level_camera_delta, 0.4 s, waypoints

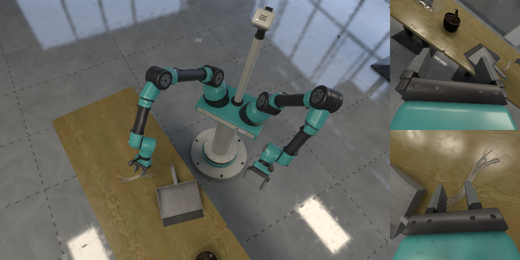R -221 1481 576, -28 80 -54, -84 6 53, 40. L 399 1312 469, -51 35 -79, -86 -16 48, 94. Camera 1583, 6 86 51, 100 -7 0

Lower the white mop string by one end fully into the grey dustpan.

R417518479514553493500 L500500500
